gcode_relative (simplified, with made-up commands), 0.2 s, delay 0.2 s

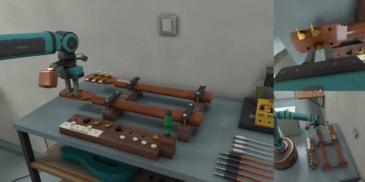R 726 -179 99, -1 0 -100, -5 -100 0, 28. Base. Camera -72 -845 555, 83 37 -42, 39 -92 -4

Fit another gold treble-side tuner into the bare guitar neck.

G91 G1 X-0.1 Y-0.8 Z5.5 A0.0 B0.0 C0.0 S32.7
